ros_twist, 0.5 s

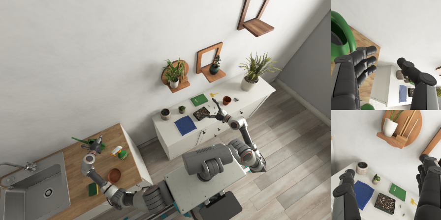R 457 -373 487, 94 28 -19, 34 -84 43, 126, tips 0 -75 145, 23 74 147, 0 74 147, -23 74 147. L 680 521 386, 81 -35 -47, 10 -71 70, 42, tips 0 33 145, 23 -27 146, 0 -27 146, -23 -27 146. Base. Camera 12 172 1543, 49 -18 -85, -45 -89 -6

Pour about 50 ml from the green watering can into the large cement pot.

right_twist: {linear: {x: 0.000, y: 0.000, z: 0.000}, angular: {x: 0.00, y: 0.00, z: 0.00}}
right_gripper: {position: 0.126}
right_thumb: {thumb_x: 0.000, thumb_y: 0.000, thumb_z: 0.000}
right_index: {index_x: 0.000, index_y: 0.000, index_z: 0.000}
right_middle: {middle_x: 0.000, middle_y: 0.000, middle_z: 0.000}
right_ring: {ring_x: 0.000, ring_y: 0.000, ring_z: 0.000}
left_twist: {linear: {x: 0.000, y: 0.150, z: -0.048}, angular: {x: -0.18, y: 0.33, z: 0.27}}
left_gripper: {position: 0.040}
left_thumb: {thumb_x: 0.000, thumb_y: -0.004, thumb_z: -0.001}
left_index: {index_x: 0.000, index_y: -0.003, index_z: -0.001}
left_middle: {middle_x: 0.000, middle_y: -0.003, middle_z: -0.001}
left_ring: {ring_x: 0.000, ring_y: -0.003, ring_z: -0.001}
cmd_vel: {linear: {x: 0.000, y: 0.000}, angular: {z: 0.000}}
